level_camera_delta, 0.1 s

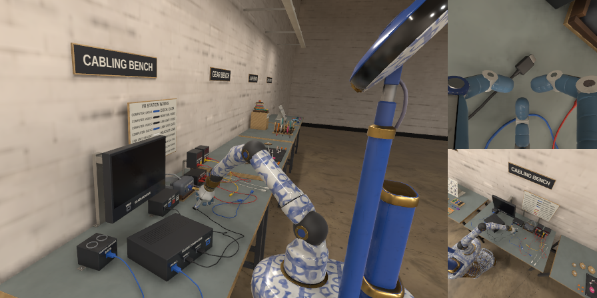R -94 658 1365, -32 84 43, 44 -27 86, 24, tips 0 -20 133, 18 10 132, -17 10 133. Base. Camera 702, 1 24 97, 100 -6 0

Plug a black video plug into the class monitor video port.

R487516511500496500500t500500501i501501500m500500500 B500500500
